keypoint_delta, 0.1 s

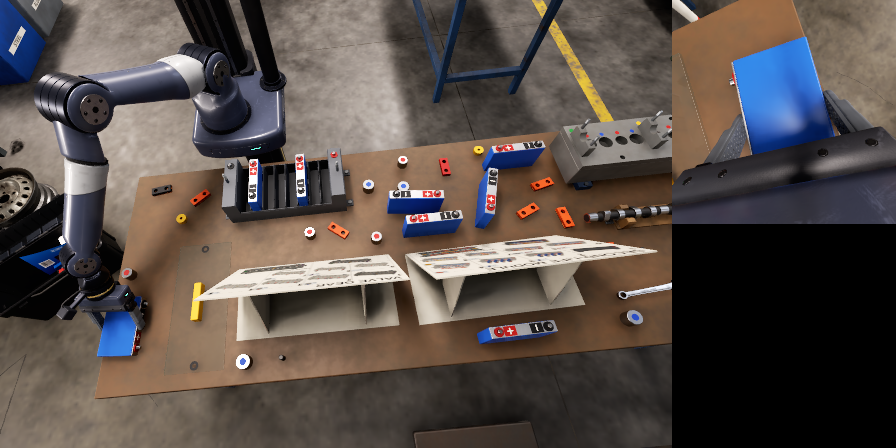R -619 877 158, -1 87 -49, -100 -2 -2, 91. Base. Camera 1756, -6 90 44, 100 7 0

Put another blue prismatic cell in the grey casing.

R502477508485504504506496499
